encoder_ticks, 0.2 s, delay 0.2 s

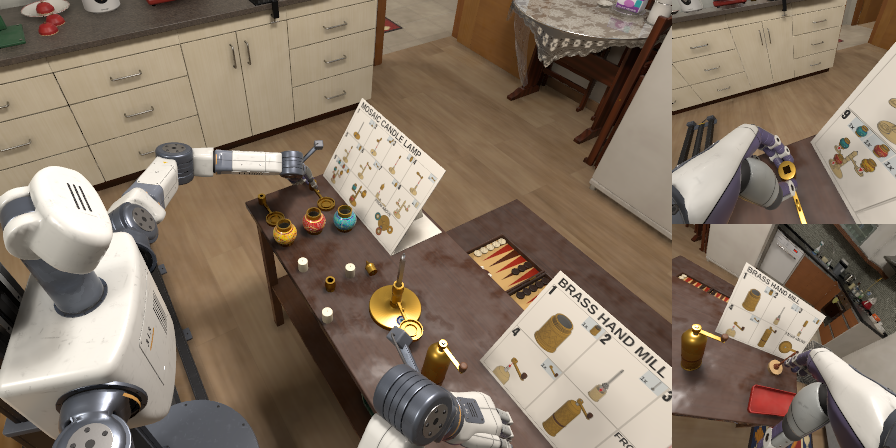R joints 78 48 -43 98 61 -99 34, 600 -291 311, 0 0 -100, 100 0 0, 96, tips 15 -12 123, 21 106 124, 4 106 125, -13 107 122, -28 104 102. L joints 33 74 -42 83 38 -73 131, 531 656 26, 47 3 -88, 28 -95 12, 18, tips 15 -30 124, 24 -62 125, 6 -64 125, -10 -41 63, -21 -39 57. Torso joints 584. Base. Camera 360 -503 1044, 15 68 -72, 98 -21 0
2932,2599,1559,3167,2737,918,2438,96,15,-12,123,21,106,124,4,106,125,-13,107,122,-28,104,102,2418,2886,1574,2990,2477,1215,3533,18,15,-30,124,24,-62,125,6,-64,125,-10,-41,63,-21,-39,57,584,0,0,2048

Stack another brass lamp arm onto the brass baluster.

2932,2601,1559,3168,2738,918,2438,96,15,-12,123,21,106,124,4,106,125,-13,107,122,-28,104,102,2429,2914,1588,3031,2501,1201,3498,3,17,-47,119,22,-55,123,6,-56,122,-10,-41,58,-21,-40,54,584,0,0,2048
